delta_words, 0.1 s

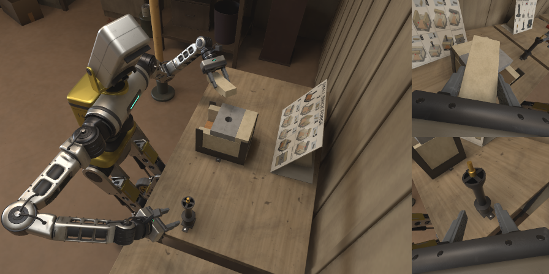R -92 1040 466, 61 60 52, 65 0 -76, 53. L 101 926 1066, 40 47 -79, -89 0 -45, 57. Base. Camera 1193, 3 78 63, 100 -3 0

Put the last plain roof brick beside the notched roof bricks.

R right 0 tipaway 0 L left 13 near 22 cw 9 close 10 B500500500
